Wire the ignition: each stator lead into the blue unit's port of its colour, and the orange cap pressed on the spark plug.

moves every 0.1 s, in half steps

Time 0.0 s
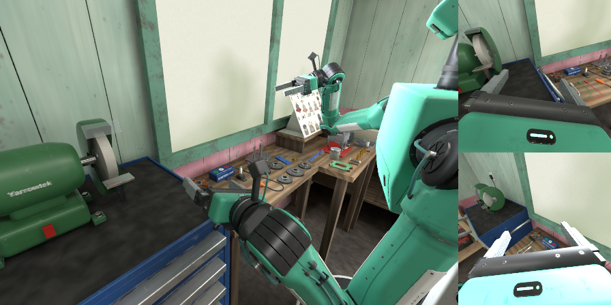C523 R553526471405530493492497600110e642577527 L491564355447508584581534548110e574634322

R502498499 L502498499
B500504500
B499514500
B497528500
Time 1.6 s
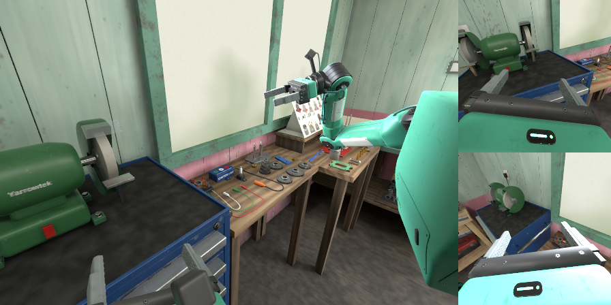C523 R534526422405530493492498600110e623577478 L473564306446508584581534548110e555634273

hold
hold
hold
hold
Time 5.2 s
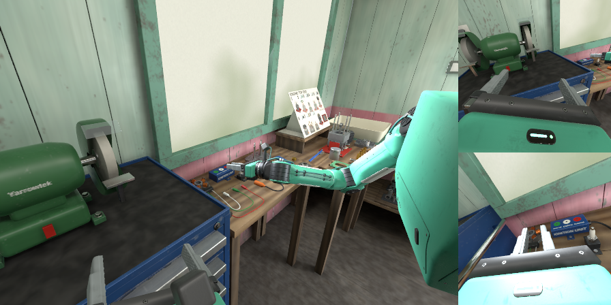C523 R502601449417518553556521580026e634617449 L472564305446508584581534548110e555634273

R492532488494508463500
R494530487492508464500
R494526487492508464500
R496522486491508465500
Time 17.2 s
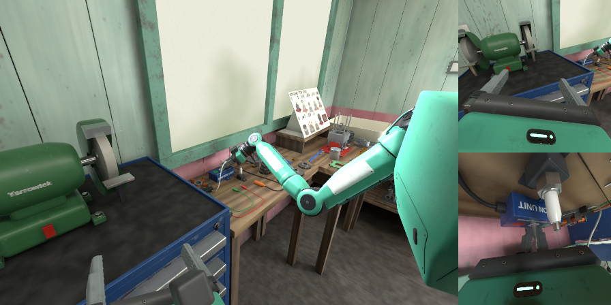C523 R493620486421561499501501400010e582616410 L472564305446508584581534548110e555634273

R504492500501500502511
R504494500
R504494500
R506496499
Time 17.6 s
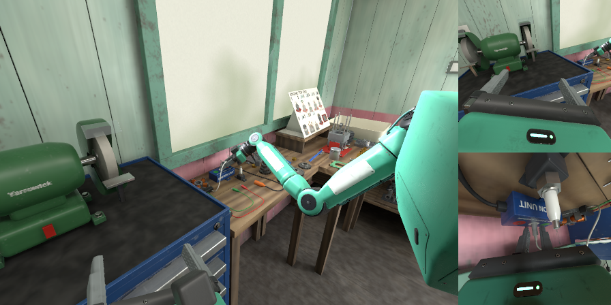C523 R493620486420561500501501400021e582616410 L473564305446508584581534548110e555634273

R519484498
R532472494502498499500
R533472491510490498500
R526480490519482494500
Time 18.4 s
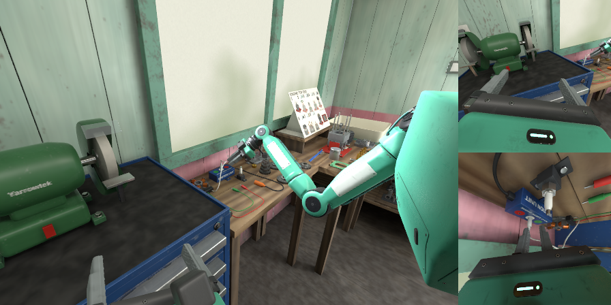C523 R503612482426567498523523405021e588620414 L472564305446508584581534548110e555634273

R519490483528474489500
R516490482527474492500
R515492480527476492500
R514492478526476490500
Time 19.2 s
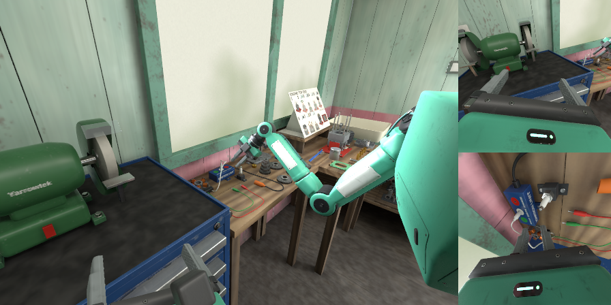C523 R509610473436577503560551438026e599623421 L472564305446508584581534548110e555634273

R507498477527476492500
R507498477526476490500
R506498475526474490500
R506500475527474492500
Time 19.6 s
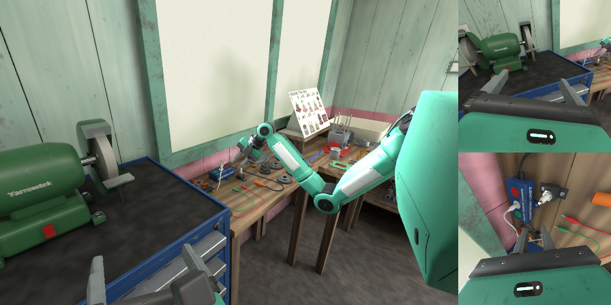C523 R510610468441581508573557462026e603623425 L472564305446508584581534548110e556634273

R504502476527474492500
R503500477527476492500
R503502477528476489500e513498514
R503502477528474489500e513498514
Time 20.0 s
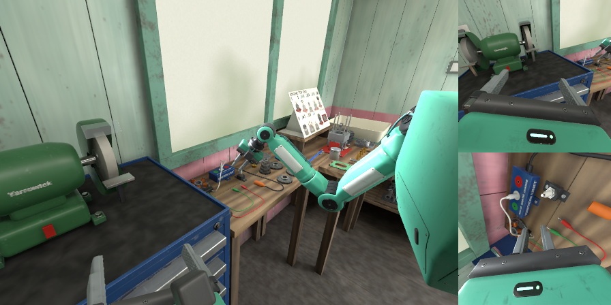C523 R510610463445582515582556489026e608623428 L472564305446508584581534548110e556634273

R503504477527474492500
R502504479527476492500
R502504479527476492500
R501504482526474490500
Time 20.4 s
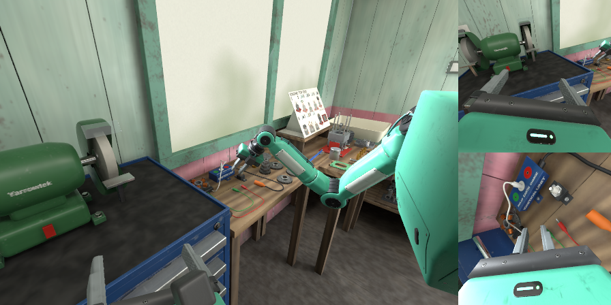C523 R510611458447582522585550517026e612622433 L472564305446508584581534548110e556634273

R501508482526474490500
R499506483527474492500
R500508485527476492500e512496517
R500508487527476492500e509494516
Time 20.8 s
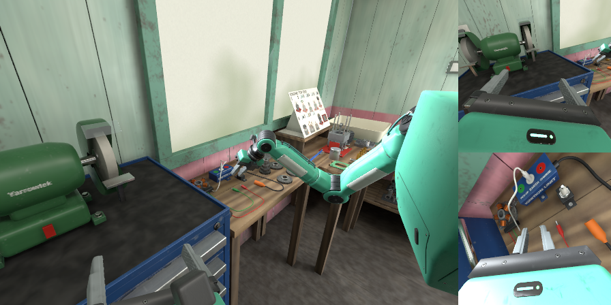C523 R510613455448581529583538542026e615621437 L472564305446508584581534548110e555634273

R500508487526474490500e511492519
R499508489528474489500
R499510489529474491500
R500510491527476492500
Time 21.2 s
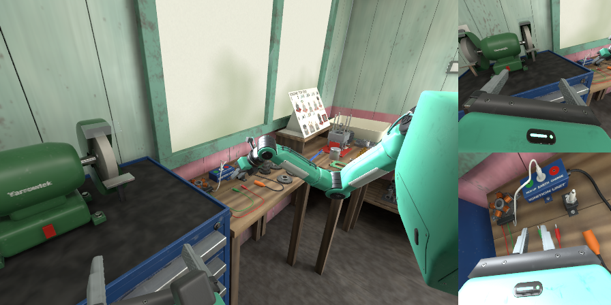C523 R509616453449578535576522561026e618619442 L472564305446508584581534548110e555634273

R500510496524476491500
R499508498523478492500
R500508500519482494500
R501504497514486496500
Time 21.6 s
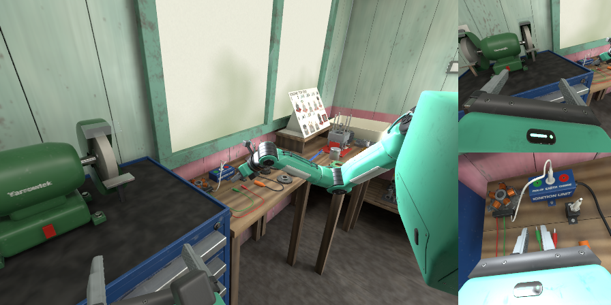C523 R509618452447574541564503577026e621616447 L472564305446508584581534548110e555634273

R502502499508492499500
hold
R502498499
hold
R502500499
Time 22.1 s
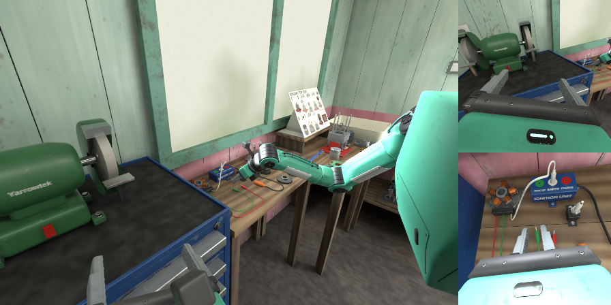C523 R509619452446573542561500579026e621616448 L472564305446508584581534548110e555634273

R502510499497500497500
R504520498494500492500e494504492
R505530498493500490500e493506490
R505538498493500490500e499506492
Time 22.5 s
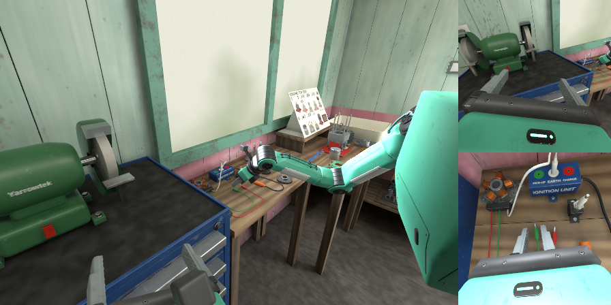C523 R509623451450577539561500579026e621616447 L472564305446508584581534548110e555634273

R504536498495500494500
R502530499
R502524499
R502516499
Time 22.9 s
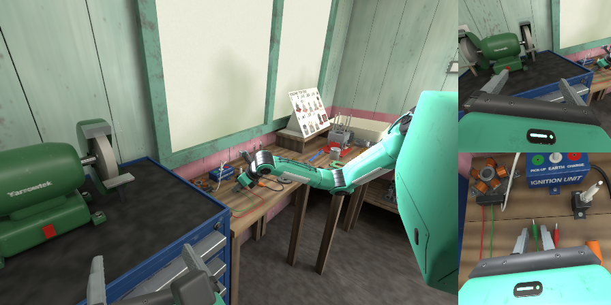C523 R509631451452579537561500579026e622617445 L472564305446508584581534548110e555634273

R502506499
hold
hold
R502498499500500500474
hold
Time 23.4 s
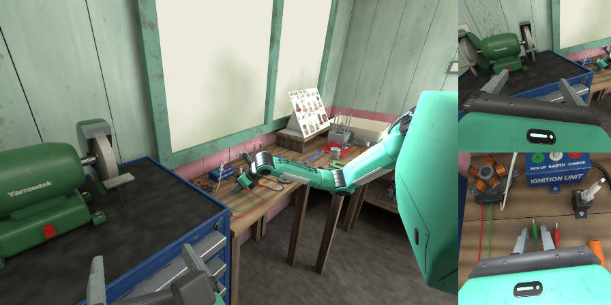C523 R509631451452579537561500579018e623618445 L472564305446508584581534548110e555634273

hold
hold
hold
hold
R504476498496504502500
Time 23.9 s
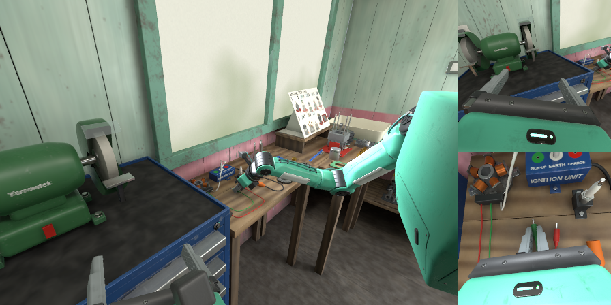C523 R510631451452580537561500579010e623618445 L472564305446508584581534548110e555634273

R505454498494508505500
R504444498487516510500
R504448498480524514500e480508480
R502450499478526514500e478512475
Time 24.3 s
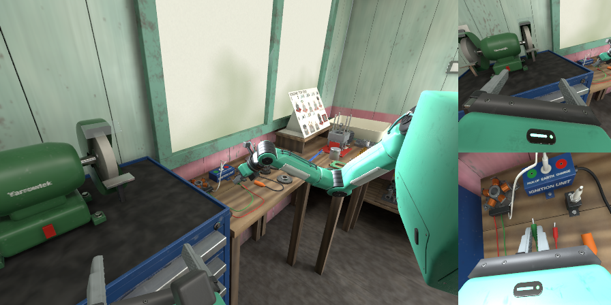C523 R510620451450580534571515569012e620618444 L472564305446508584581534548110e555634273

R500454500478526514500
R498456501478528514500
R497458503478528514500
R494460507478528514500
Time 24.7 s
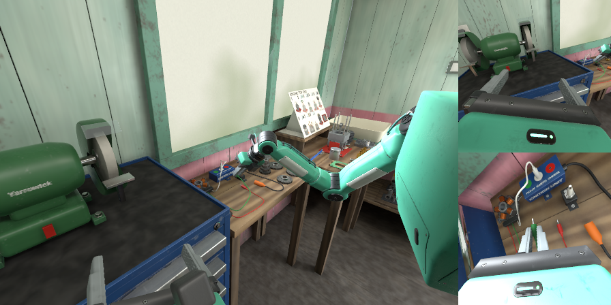C523 R509611452448580531581533549011e615620439 L472564305446508584581534548110e555634273

R493460510478528514500
R492464510478528514500
R490468511479528516500
R489472514479528516500e470504472
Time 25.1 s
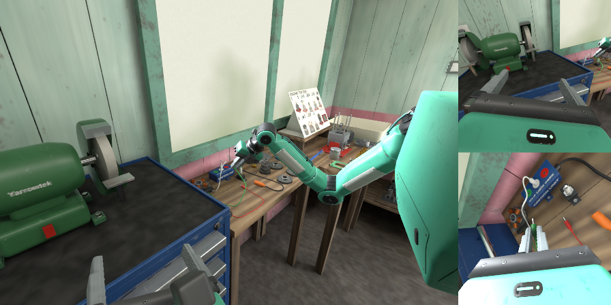C523 R507603454445579529584549524011e608620435 L472564305446508584581534548110e555634273

R488472517478526514500e467502471
R486474517478526514500
R486478517478528514500
R484482518479528516500
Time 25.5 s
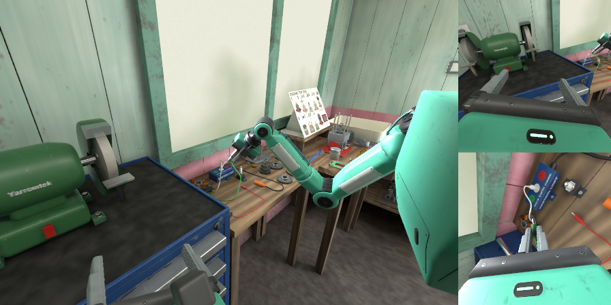C523 R504599458442577527580560498011e602620429 L472564305446508584581534548110e556634273

R482482519479528516500
R483484521478528514500
R483486521478526514500
R483488521479526516500
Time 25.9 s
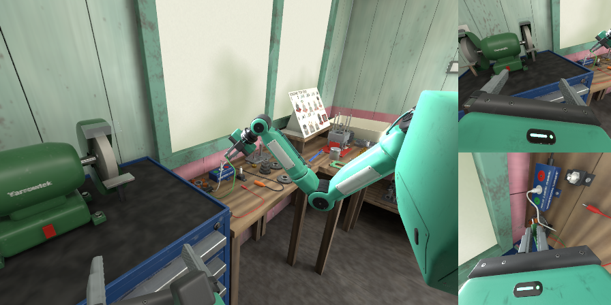C523 R499596463439575526569566471011e596619425 L472564305446508584581534548110e556634273

R481490522479528516500
R481492522476528515500e469494470
R484496523476528515500e469494470
R485498520478528514500
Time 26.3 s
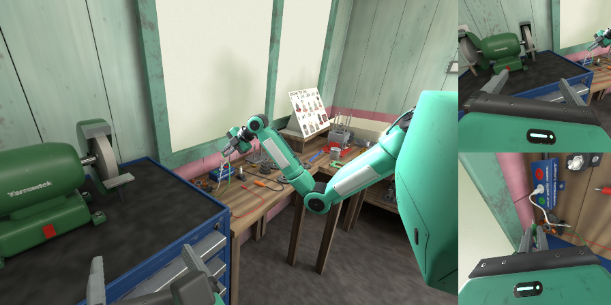C523 R495595468436572526553566446011e589618419 L472564305446508584581534548110e556634273

R483500521478528514500
R483500521479528516500
R484502518479526516500
R488506517478526514500
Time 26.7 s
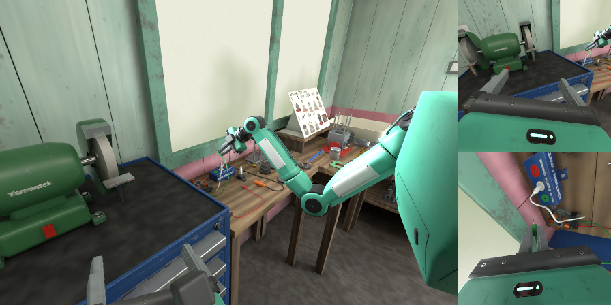C523 R491596472433569527532560427011e585617413 L472564305446508584581534548110e555634273

R488508517478528514500
R490508516478528514500
R491510515478528514500
R491514513478528514500
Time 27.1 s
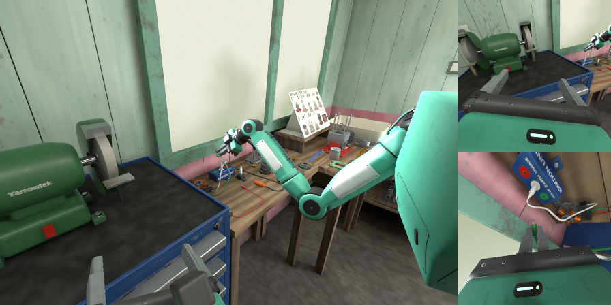C523 R489598476432567530509548413011e581616408 L472564305446508584581534548110e555634273

R492514510479528516500e482494464
R493516510479526516500e483494462
R494518507478528514500e489496470
R496520506478528514500e504504489
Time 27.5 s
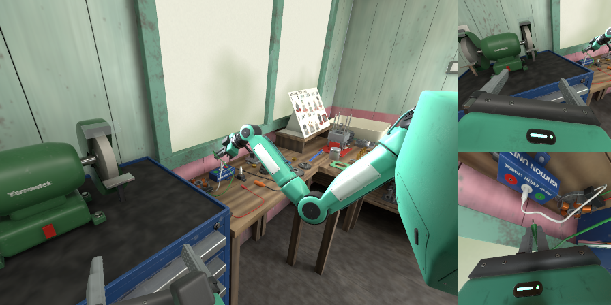C523 R487603478431564533485532407011e578615400 L472564305446508584581534548110e556634273

R498522505478526514500e507508492
R500524504478526514500e506508489
R501526502478528514500e512510492
R503526501478526514500e510508489
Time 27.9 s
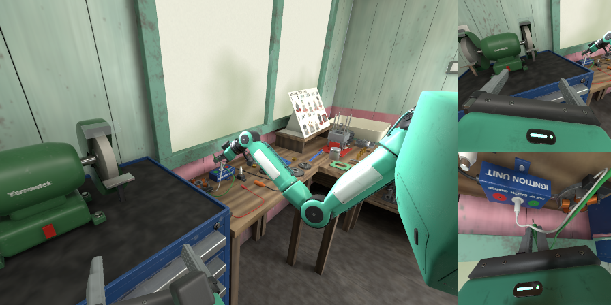C523 R486608479431562537463514408011e580618398 L472564305446508584581534548110e555634273

R503524501480524514500e508508490
R502520499483520512500e511510499
R503514501488514508500e508506499
R503506501494508505500e501500497
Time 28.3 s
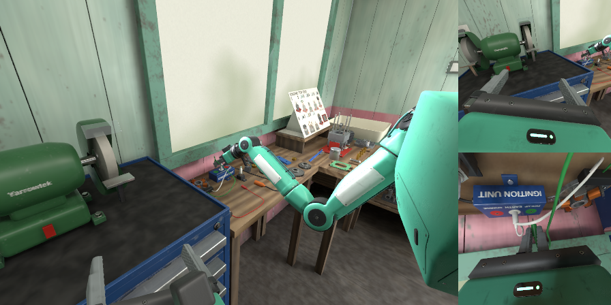C523 R486613479431561539451500413011e582619397 L472564305446508584581534548110e555634273

hold
R502500499500500500500
hold
hold
R503502501503500501500
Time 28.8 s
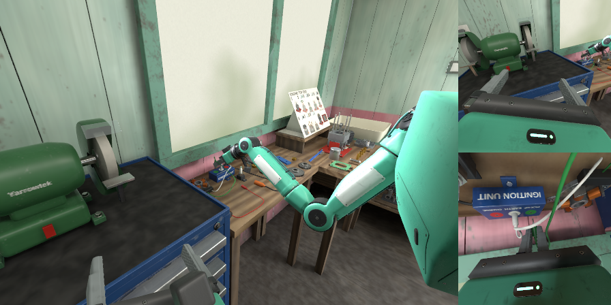C523 R486613479431561539451500413011e582619396 L472564305446508584581534548110e555634273

R503508503503500503500
R503512503
R503512501
R502512499
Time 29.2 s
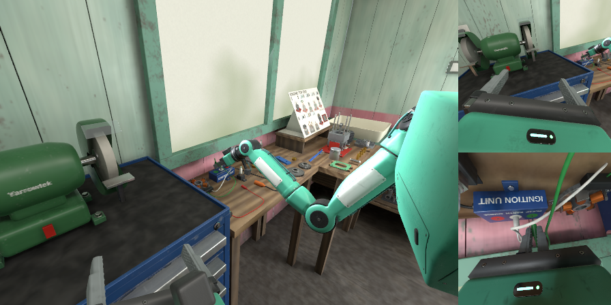C523 R486616479430560540451501413011e584621396 L472564305446508584581534548110e555634273

R502510499
R503510501
R503512501
R503512501
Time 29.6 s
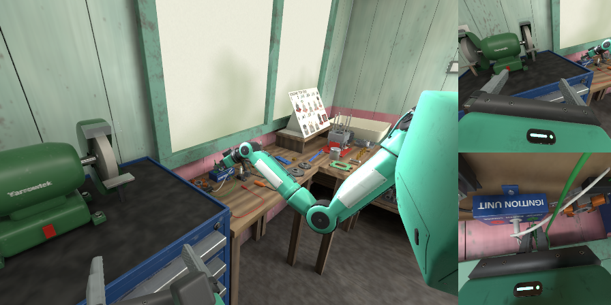C523 R486618479430559540451501413011e585621396 L472564305446508584581534548110e555634273

hold
hold
R504512498
R504520498
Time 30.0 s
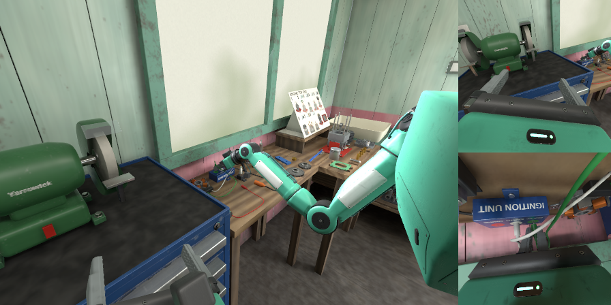C523 R486619479430559540451501413011e585621396 L472564305446508584581534548110e555634273

R504524498
R502530499
R502536499
R502536499
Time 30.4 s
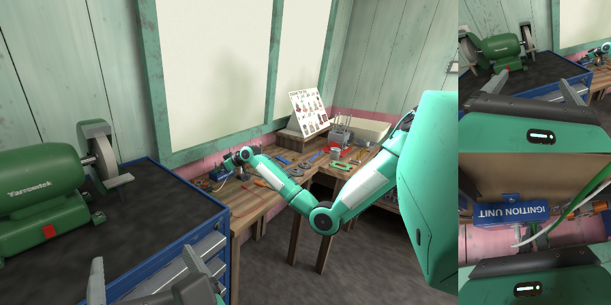C523 R486620479429556541450501413011e587622395 L473564304446508584581534548110e556634273

hold
hold
R502526499
R502516499
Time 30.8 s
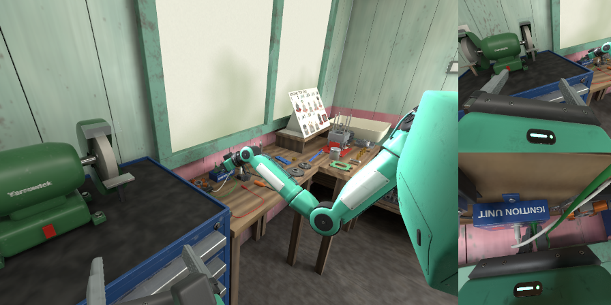C523 R486620479429556541450501413011e587623395 L472564305446508584581534548110e556634273

R502504499
R502494499
R502492499
hold
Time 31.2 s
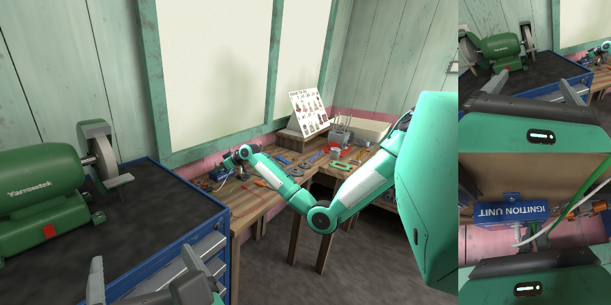C523 R486620479430560540451500413011e586622396 L472564305446508584581534548110e555634273

hold
hold
R502494499500500500510
hold
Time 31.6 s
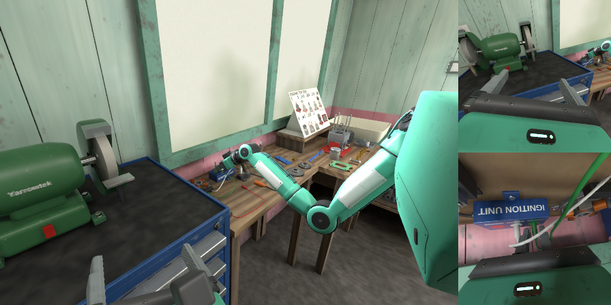C523 R486619479430560540450500413021e586622396 L472564305446508584581534548110e555634273

R504498498
R507498497
R518488492
R530476484502498499500e520512500
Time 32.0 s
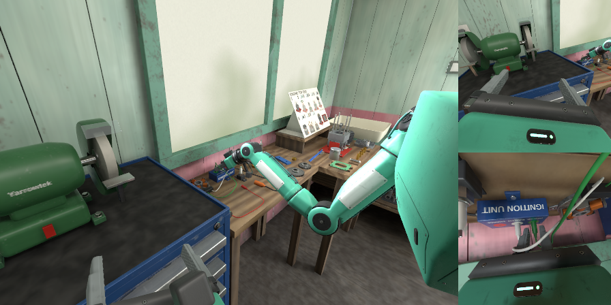C523 R488618478431560540451501413021e586622395 L472564305446508584581534548110e555634273

R531474481508490494500e535518524
R528480485515484489500e535516534
R525486488519478485500
R523486487521476484500
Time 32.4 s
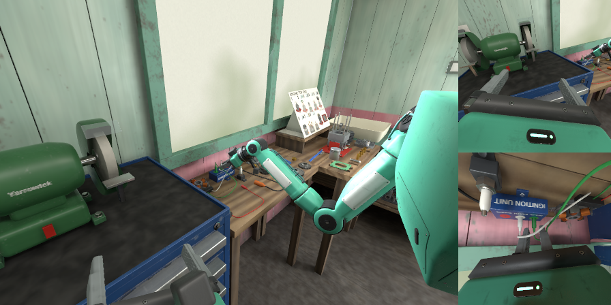C523 R494614475431561539461513409021e593625400 L472564305446508584581534548110e556634273

R522488486520474482500
R522488486520474482505
R523488487520474482500
R523490487520476482500
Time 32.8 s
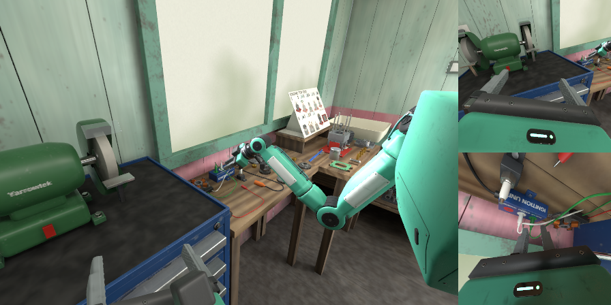C523 R498612472433565535482532407026e599627408 L472564305446508584581534548110e556634273

R523492487523476483500
R521492488523474483500
R520492486520474482500
R518494487520474482500
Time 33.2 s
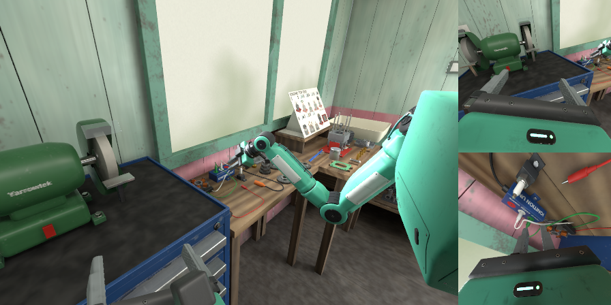C523 R503610468436569534508550414026e605627415 L472564305446508584581534548110e556634273

R519494489520476482500
R519494489520476482500
R518496487521474484500
R518498487523474483500e518496529
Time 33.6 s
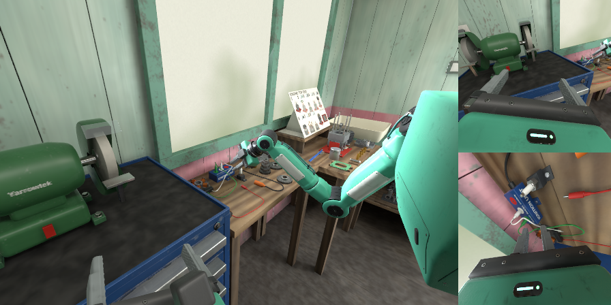C523 R506609466438571534528560425026e610626423 L472564305446508584581534548110e556634273

R517498490520476482500
R517498490520476482500
R517498490520476482500
R517500490520474482500
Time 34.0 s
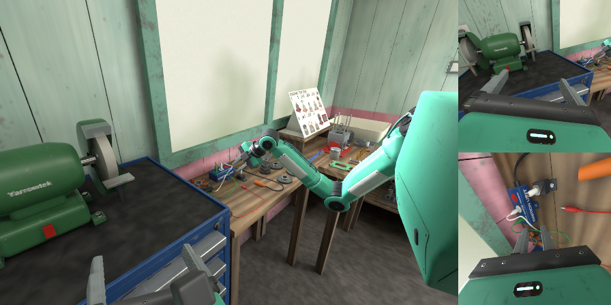C523 R510609463443574535552565445026e614625430 L472564305446508584581534548110e555634273

R516500491523474483500
R516500491523476483500
R514500492520476482500
R512502492520474482500
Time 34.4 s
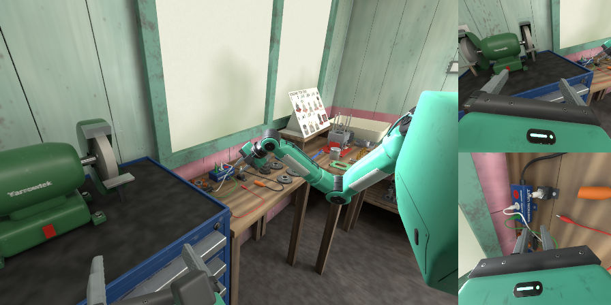C523 R513610462446576537569565467026e618622437 L472564305446508584581534548110e555634273

R514504492520474482500
R514504492520476482500
R512504492520476482500
R510504493521476484500e510486522
